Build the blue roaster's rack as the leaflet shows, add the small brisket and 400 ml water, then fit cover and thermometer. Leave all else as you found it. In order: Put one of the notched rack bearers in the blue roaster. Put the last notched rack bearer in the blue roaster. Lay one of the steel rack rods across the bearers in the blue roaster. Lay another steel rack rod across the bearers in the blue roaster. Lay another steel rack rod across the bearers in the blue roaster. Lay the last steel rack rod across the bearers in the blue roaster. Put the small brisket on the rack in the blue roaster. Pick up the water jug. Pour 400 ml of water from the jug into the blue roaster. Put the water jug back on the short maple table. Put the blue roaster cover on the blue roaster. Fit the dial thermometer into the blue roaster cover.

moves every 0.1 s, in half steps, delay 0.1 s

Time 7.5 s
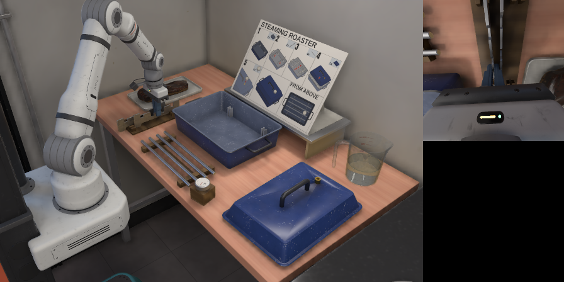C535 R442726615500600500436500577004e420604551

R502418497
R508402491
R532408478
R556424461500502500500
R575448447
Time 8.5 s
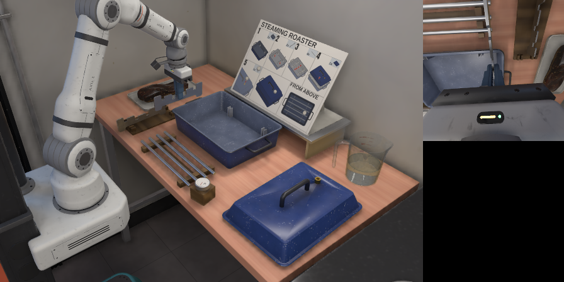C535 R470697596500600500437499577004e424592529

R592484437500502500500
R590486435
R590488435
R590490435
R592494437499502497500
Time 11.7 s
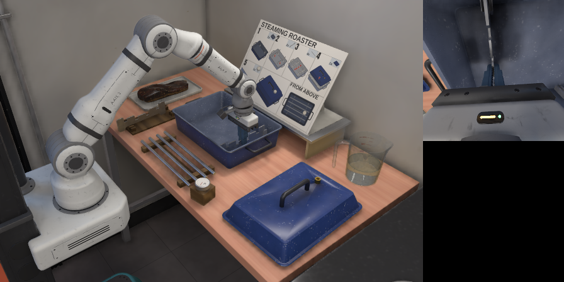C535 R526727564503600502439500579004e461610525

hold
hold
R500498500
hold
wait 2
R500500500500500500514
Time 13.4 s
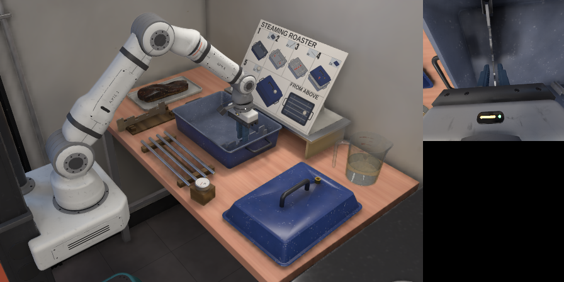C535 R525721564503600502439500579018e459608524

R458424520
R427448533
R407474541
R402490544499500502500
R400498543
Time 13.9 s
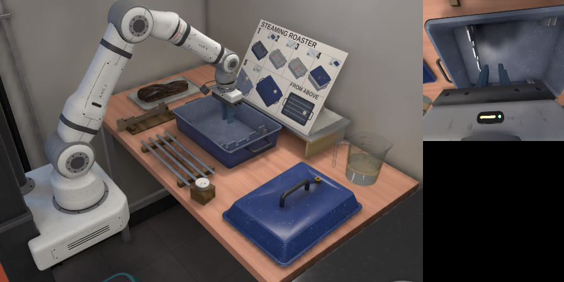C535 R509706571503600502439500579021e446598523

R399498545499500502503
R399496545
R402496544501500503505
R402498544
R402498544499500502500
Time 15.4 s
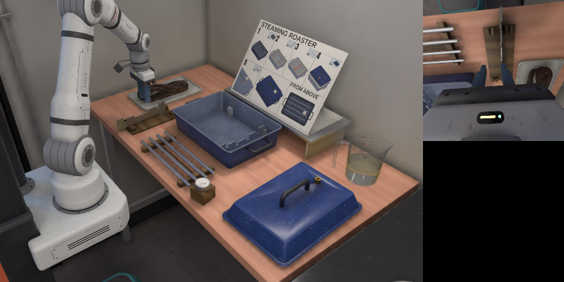C535 R431704607501600500439500579032e412591533

R473498511
hold
hold
hold
hold
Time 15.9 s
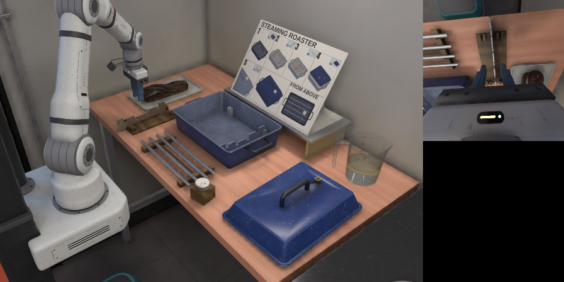C535 R426704609500600500439500579032e409591535

hold
hold
R502522501501500498496
R502548501502500497491
R503568502502500497500
R503572502502500497500
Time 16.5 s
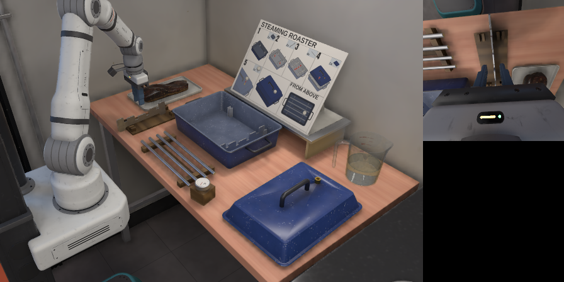C535 R427711609502600501439500579023e410592537

R503566502
R502556501503500499500
R502548501
R503540499
R500524500
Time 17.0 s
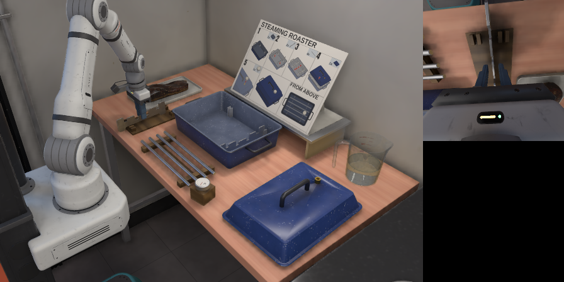C535 R427726609503600503439500579023e412598546

R500508500
hold
R500498500500500500477
hold
hold
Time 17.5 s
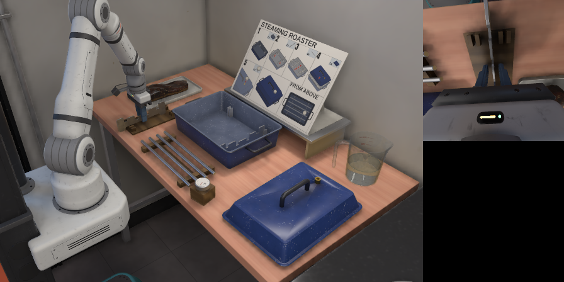C535 R427728609503600503439500579020e412600548

R500500500
hold
hold
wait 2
R500476500
R500446500
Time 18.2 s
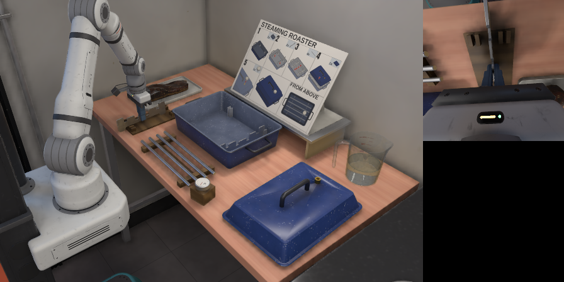C535 R427728609503600503439500579004e412600548

R508416498
R519400496
R547406491
R575424486
R596442483497500501500
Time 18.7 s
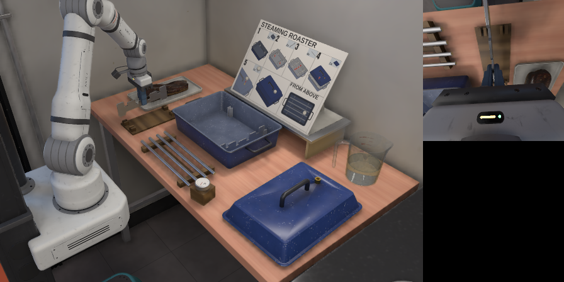C535 R432708609503600503439499579004e412592536

R603452483
R606462483499500502500
R609468482499500502500
R610476481
R610484481
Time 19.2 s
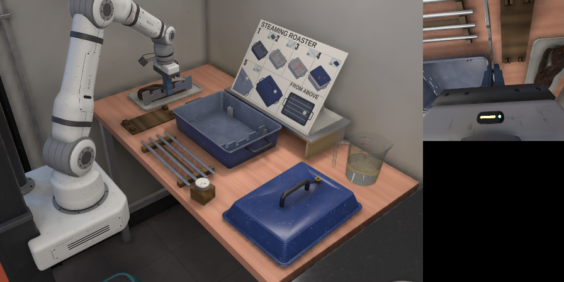C535 R459696604501600501439499579004e421592531

R609490482499500502500
R603494483
R577506487
R547514491
R519510496
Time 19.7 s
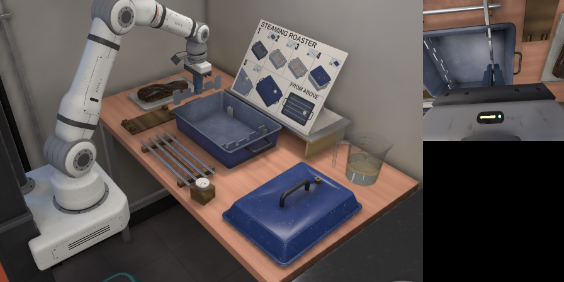C535 R486695600499600501439499579004e434597533

hold
R500498500
hold
hold
hold
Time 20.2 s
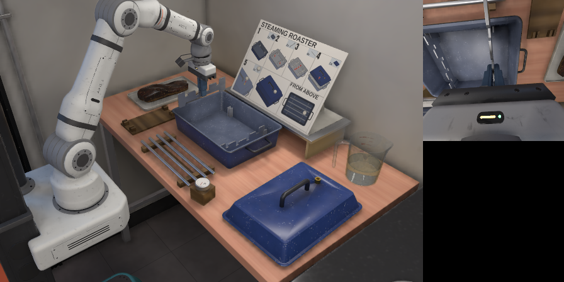C535 R489696599500600501439500579004e436598533

R498498499
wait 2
R513514509
R525534520
R530558523
R524570519
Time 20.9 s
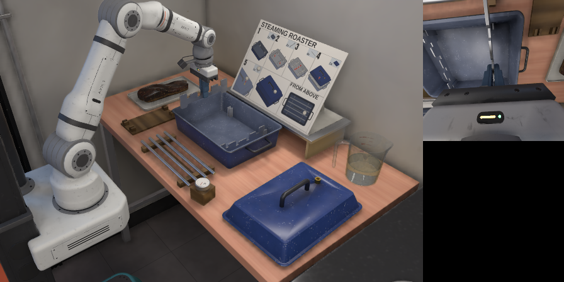C535 R491700601500600500439500579004e438601536

R513572509
R505566503
R500558500
R498552499
R498546499
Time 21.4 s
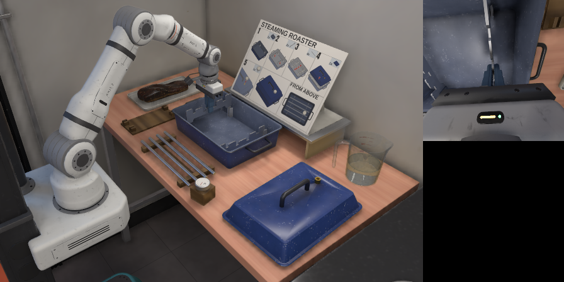C535 R495718604500600501439500579004e445609543

R498542499
R500534500
R498526499
R500512500
R498504499
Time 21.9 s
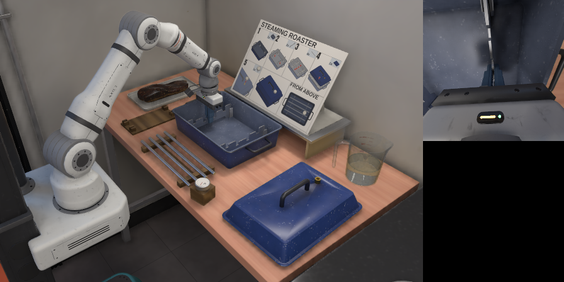C535 R495728604500600500439500579004e447613546

hold
hold
R500498500
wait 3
R500500500500500500514
hold
hold
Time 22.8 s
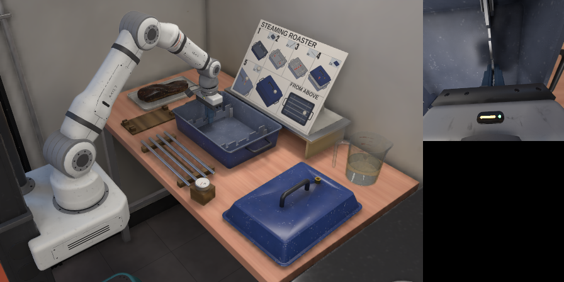C535 R495728604500600500439500579004e447614546

hold
hold
hold
hold
hold
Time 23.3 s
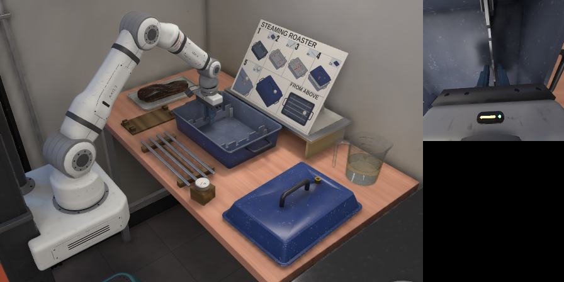C535 R495729604500600500439500579018e447614546

R500480500
R498456499
R498426496500498500500
R497410491500494500500
R497410476500482500500
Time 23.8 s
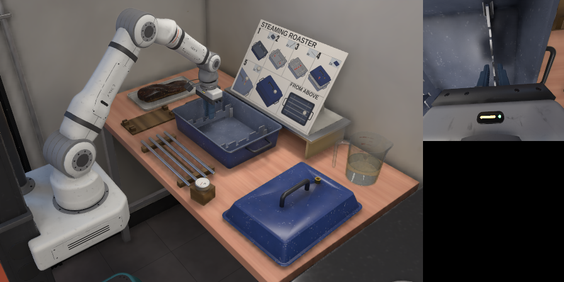C535 R495720603500600500439500579018e445610543

R494424459500470500500
R492446451500466500500
R492464451497464501500
R492478451497462501500
R492484451500462500500
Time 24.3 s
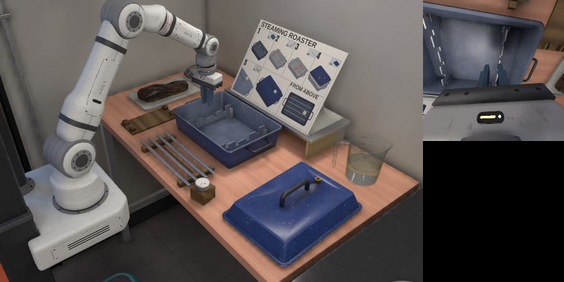C535 R493702594500600500421500561018e439599533

R491486450500464500500
R491488450500464500500
R492492451500464500500
R493492449500464500500
R493492449500462500500
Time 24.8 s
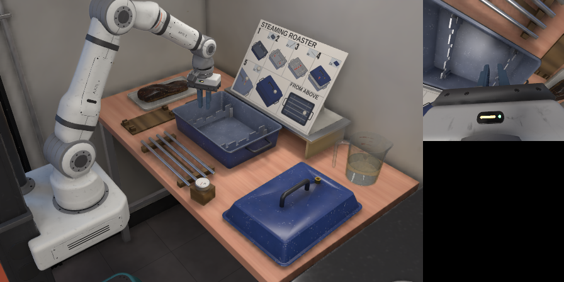C535 R491699581500600500405500531018e434593524

R491492450500462500505
R491494450499464502500
R491496450499464502506
R492498451498464499500
R492496451498462499500
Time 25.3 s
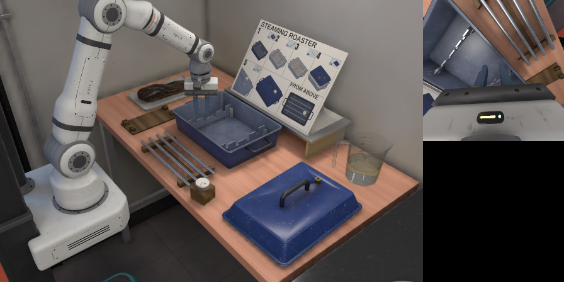C535 R489698567499600500400499497026e430588515

R492496451500462500500
R492500451500464500506
R491500450500464500500
R491500450500464500503
R494498452500464500500
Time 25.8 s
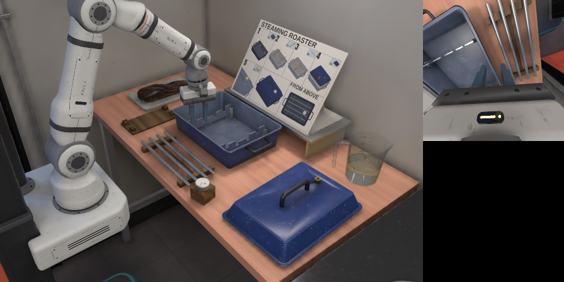C535 R487697554500600500407500464032e425585508

R493500457500466500500
R493500464500474500500
R495500475500482500500
R499500487497490501500
hold
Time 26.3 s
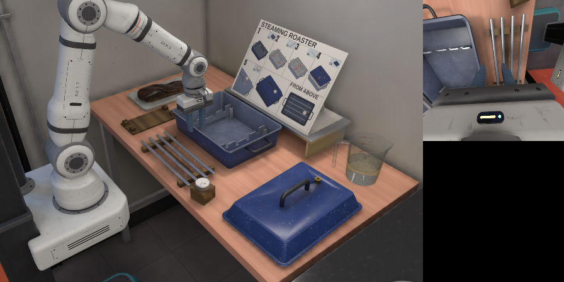C535 R485697544500600501420500441035e422583503

R500500500500500500500
hold
hold
hold
hold
R493518507
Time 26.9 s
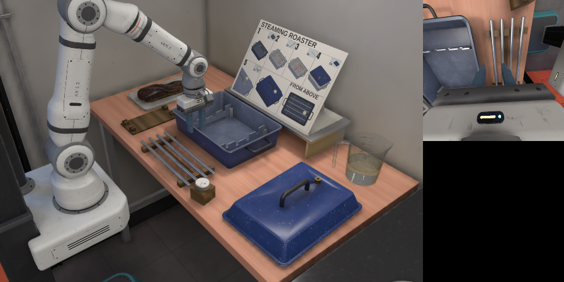C535 R485697543500600500420500439035e422583503

R485540519500500500494
R478562529
R472576534500500500489
R471582536
R470582533500500500488
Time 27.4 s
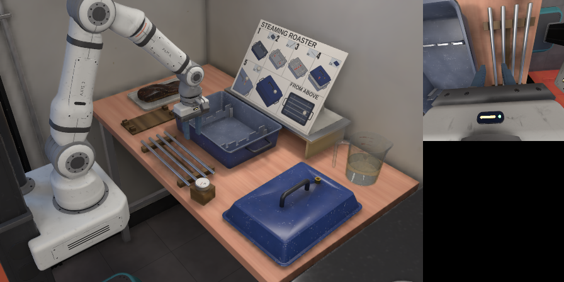C535 R481709549500600500420500439035e427586509

R479570524
R487558515
R495546507
R499538502
R500522500
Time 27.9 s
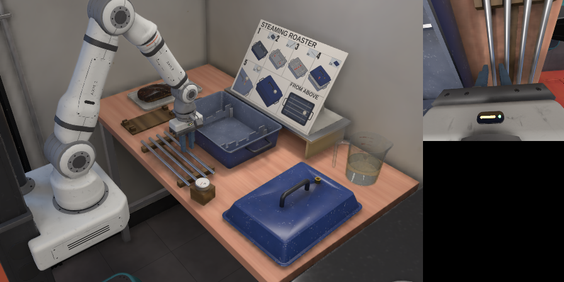C535 R476727554500600500420500439023e436592520

R498508499
hold
R500500500500500500477
hold
hold
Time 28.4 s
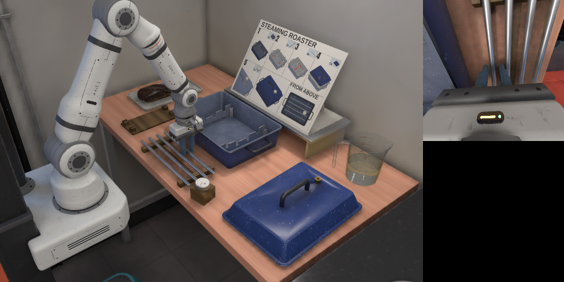C535 R476730554500600500420500439021e437593521

hold
hold
hold
R500474500
R500446500
R498418499
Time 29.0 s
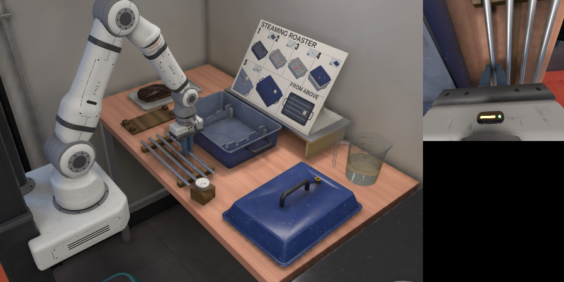C535 R476728554500600500420500439011e436592520

R503404502
R523406520
R546424539
R570458557
R582486568
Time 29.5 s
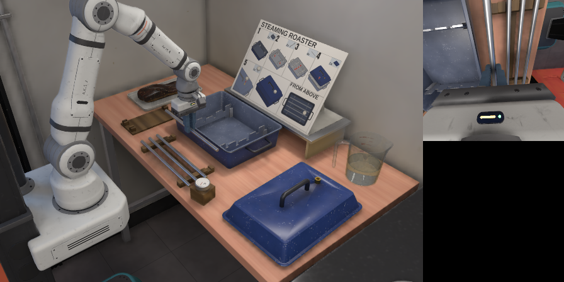C535 R480706558500600500420500439011e427586513

R586498573
R586500573
R584500572
R587500571501498498500
R587502571
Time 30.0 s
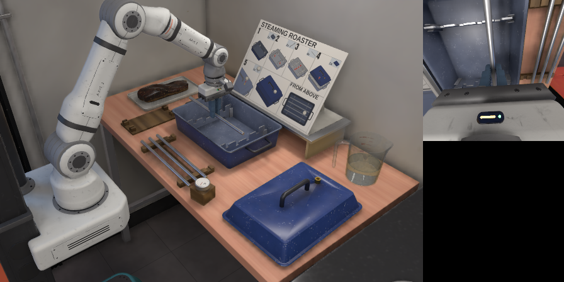C535 R503704577499600499420499439011e442597525

R584508569
R572530561
R557552548
R532560527
R512550511
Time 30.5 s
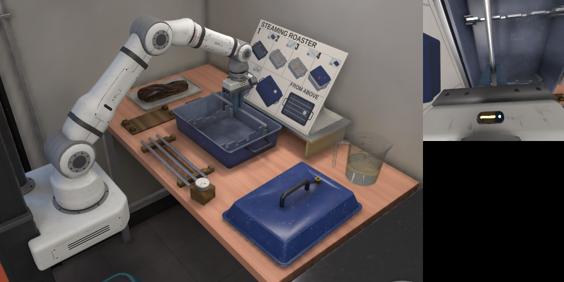C535 R523710594499600499421499439011e457615538

R502526501
R498508499
hold
hold
hold
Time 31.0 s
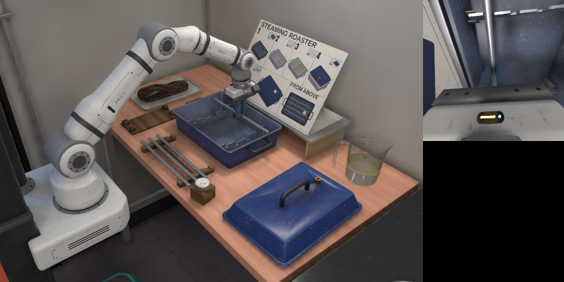C535 R524717595500600500421500439011e460619540

hold
R500512500
R500524500
R500530500
R500524500
R498514499
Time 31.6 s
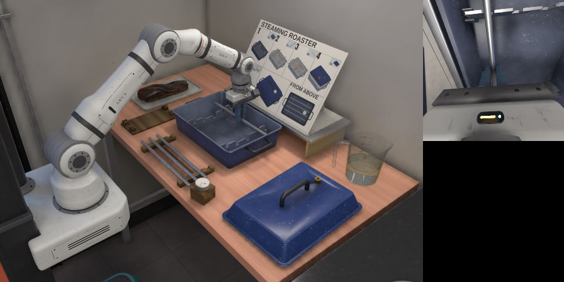C535 R524722595500600500421500439011e461621541

hold
hold
hold
R500500500500500500512
hold
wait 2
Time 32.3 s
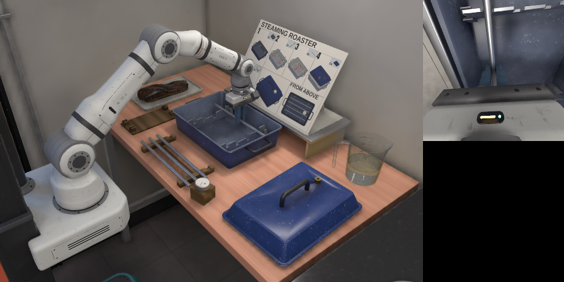C535 R524724595500600500421500439013e461622541

hold
hold
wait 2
R500476500
R498452499
R491426489
